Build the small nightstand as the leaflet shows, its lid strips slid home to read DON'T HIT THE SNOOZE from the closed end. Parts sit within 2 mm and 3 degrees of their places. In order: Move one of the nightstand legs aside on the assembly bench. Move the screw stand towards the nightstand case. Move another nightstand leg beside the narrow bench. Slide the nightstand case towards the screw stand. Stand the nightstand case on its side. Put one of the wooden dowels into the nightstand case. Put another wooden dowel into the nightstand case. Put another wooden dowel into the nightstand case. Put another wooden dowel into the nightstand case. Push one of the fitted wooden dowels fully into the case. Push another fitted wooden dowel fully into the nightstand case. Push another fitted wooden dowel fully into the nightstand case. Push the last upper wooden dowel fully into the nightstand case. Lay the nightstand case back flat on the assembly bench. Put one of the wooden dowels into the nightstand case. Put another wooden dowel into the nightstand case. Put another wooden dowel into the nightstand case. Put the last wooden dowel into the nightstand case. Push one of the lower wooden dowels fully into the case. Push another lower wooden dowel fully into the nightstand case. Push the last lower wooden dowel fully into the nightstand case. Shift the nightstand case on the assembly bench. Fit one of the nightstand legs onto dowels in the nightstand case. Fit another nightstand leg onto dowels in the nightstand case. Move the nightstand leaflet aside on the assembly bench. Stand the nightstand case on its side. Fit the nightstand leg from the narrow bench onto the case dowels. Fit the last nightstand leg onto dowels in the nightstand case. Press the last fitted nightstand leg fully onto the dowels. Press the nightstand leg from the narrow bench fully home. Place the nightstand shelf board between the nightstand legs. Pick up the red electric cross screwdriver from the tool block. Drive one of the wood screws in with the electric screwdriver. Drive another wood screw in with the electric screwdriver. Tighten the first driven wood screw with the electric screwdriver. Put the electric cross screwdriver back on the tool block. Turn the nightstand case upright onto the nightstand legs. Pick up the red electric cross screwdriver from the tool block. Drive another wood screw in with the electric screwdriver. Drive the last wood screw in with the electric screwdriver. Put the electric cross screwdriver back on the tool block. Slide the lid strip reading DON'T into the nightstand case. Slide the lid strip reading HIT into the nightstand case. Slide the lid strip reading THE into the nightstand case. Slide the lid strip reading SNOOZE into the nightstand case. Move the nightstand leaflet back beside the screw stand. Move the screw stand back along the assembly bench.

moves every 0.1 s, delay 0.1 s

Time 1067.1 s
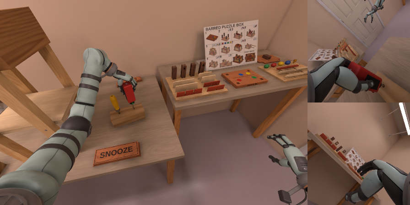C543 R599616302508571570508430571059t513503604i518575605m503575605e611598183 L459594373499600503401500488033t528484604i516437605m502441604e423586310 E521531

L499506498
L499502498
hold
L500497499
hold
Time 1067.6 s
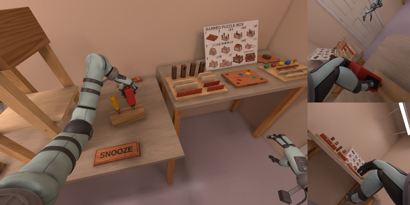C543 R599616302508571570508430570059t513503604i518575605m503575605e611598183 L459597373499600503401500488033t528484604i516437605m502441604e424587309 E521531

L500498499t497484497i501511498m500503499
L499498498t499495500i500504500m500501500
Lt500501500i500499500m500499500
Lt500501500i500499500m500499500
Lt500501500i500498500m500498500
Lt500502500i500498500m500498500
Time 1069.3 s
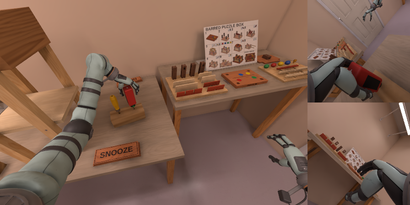C543 R599616302508571570509430571059t513503604i518575605m503575605e611598183 L459597373499600503401499488060t513497605i518424605m503425605e424587309 E521531

R519481495496506503500 L500480498
R526475494494508504500 L499475498
R533469493492510504500 L500466498501499499500
R537465492491511505500 L501461497501497498500
R539463491491512506500 L502469493501492496500e496493502
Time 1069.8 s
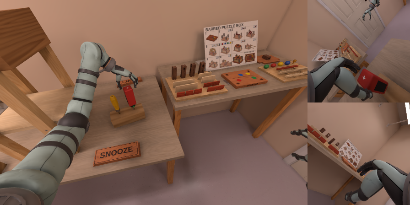C543 R613604299512579560524439576059t513503604i518575605m503575605e620582183 L460583373500600504401500487060t513497605i518424605m503425605e422581312 E521531

R539463491490512505500e513435504 L503480490502488495500e497507496
R539464492490512505500e507434506 L503488490503487495500
R539463492491512506500 L503491491503486494500
R539463491491512506500 L504493490503486494500
R540464490490512505500 L505494490502487494500
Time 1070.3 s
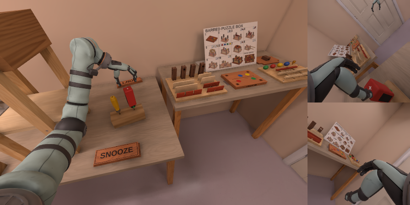C543 R635586295513590542547457577059t513503604i518575605m503575605e625548184 L462576369508599509407510465060t513497605i518424605m503425605e419583310 E521531

R540463490490512505500 L504493490502487494500
R540464491491512506500 L504492490503486494500
R539464491491512506500 L505492490503486494500e502514495
R539465491490511506500 L505492490502487495500e503513496
R539466492490511506500 L504493490502487495500e502511495
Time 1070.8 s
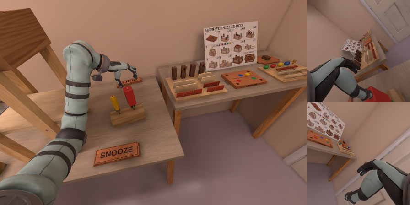C543 R658566289510597523567476570059t513503604i518575605m503575605e625537188 L465572364515597517421522443060t513497605i518424605m503425605e418590306 E521531

R539465492491512505500 L504492490503487494500
R538465492491512505500 L504493490503487494500
R536466493491512505500 L504493490502487495500
R530472495491510504500 L503495492502490496500
R522478496493507502500 L501496494502493497500
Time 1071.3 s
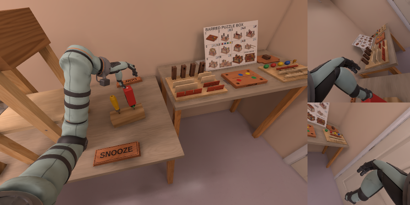C543 R680547284500600503583498556059t513503604i518575605m503575605e625539215 L468568359519594527441533426060t513497605i518424605m503425605e417596302 E521531

R511487498496504500500 L500496496501496498500
hold
hold
hold
hold
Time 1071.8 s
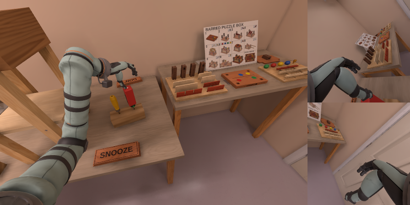C543 R684544283499600500585501553059t513503604i518575605m503575605e624537221 L468567358520594528445535424060t513497605i518424605m503425605e417596302 E521531

hold
R498499500 L499499500
R497499500 L499500500
R497499500
hold
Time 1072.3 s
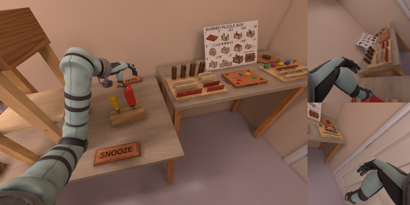C543 R683544283500600500585500553059t513503604i518575605m503575605e624537221 L468568358520594528445535424060t513497605i518424605m503425605e418596302 E521531

hold
B499499503
B494498512
B487495524
B481493536
R497496495 B476490547
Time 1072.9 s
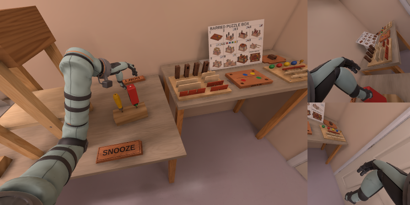C544 R683544283500600499585501553059t513503604i518575605m503575605e623537219 L468568358520594528445534424060t513497605i518424605m503425605e417596300 E521531

B471488557
B468486565
B465484570
B463483574
B462483576
